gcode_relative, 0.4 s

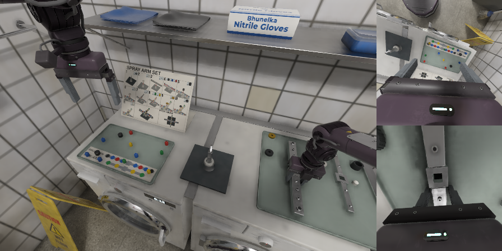R 556 -396 16, 0 0 -100, -23 -97 0, 45. L 505 309 409, 0 0 -100, 0 100 0, 110. Base. Camera 144 13 679, 72 8 -69, 11 -99 0

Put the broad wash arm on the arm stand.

T1 G91 G1 X0.1 Y0.0 Z3.9 A-0.1 B0.1 C0.0 S0.0
